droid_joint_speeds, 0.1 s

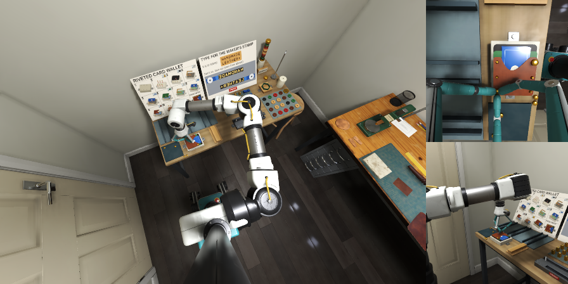R joints 102 18 -107 87 -83 76 91, 525 39 15, 0 0 -100, -92 40 0, 6, tips 0 -9 166, 8 5 167, -8 5 167. Torso joints 289. Camera 106 -22 968, 34 -11 -93, -30 -95 0

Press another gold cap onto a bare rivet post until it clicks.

[-0.03, -0.01, -0.01, -0.02, -0.02, -0.02, -0.01, 1.00, 0.000, 0.000, 0.000, 0.000, 0.000, 0.000, 0.000, 0.000, 0.000, 0.000]
